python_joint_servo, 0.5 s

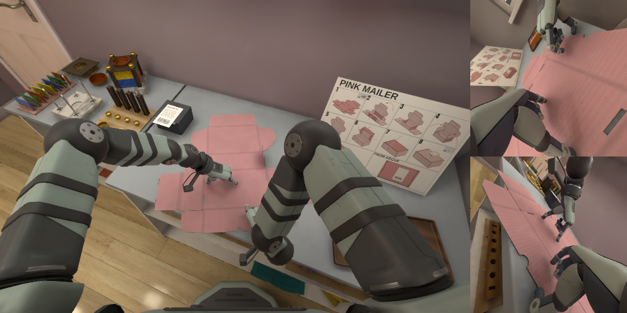R joints 95 -14 25 121 46 70 25, 363 -51 4, 16 6 -98, 94 30 17, 31, tips 13 9 91, 13 69 91, 5 37 62, -9 34 55. L joints 94 14 33 78 -3 -18 -103, 508 47 10, 12 2 -99, 0 100 2, 61, tips 12 11 102, 13 -90 103, 5 -36 62, -8 -34 55. Torso joints 767. Base. Head 0 54. Camera 123 1 710, 58 0 -81, 0 -100 0
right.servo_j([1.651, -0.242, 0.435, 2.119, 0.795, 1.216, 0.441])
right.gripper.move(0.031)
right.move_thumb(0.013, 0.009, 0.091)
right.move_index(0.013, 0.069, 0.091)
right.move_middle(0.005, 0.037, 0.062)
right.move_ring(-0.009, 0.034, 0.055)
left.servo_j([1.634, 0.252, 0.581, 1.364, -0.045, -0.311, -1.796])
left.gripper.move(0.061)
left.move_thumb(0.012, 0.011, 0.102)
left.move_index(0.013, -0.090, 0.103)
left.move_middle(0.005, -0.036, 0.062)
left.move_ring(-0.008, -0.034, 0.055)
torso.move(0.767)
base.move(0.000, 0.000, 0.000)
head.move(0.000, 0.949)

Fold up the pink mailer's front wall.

right.servo_j([1.690, -0.293, 0.373, 2.103, 0.676, 1.180, 0.413])
right.move_thumb(0.013, 0.010, 0.091)
right.move_index(0.013, 0.069, 0.092)
right.move_ring(-0.009, 0.034, 0.056)
left.servo_j([1.590, 0.241, 0.575, 1.327, -0.045, -0.320, -1.799])
left.gripper.move(0.046)
left.move_thumb(0.021, 0.007, 0.103)
left.move_index(0.016, -0.089, 0.103)
left.move_middle(0.005, -0.036, 0.063)
torso.move(0.766)
